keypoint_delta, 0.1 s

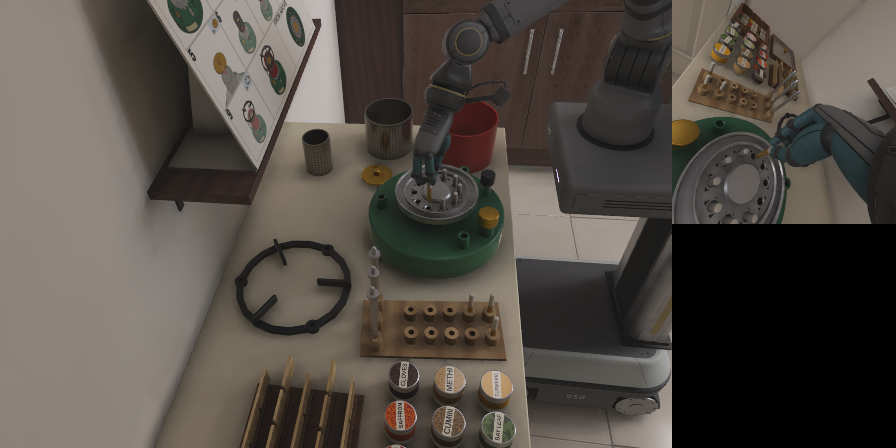R 107 602 686, 0 100 0, -63 0 -78, 0, tips 12 33 104, 20 43 105, 5 48 105. Base. Camera 775, -6 71 70, 100 9 0

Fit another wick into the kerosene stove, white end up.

R498505498501499501501499501t500502499i499499500m500499499 B500500500
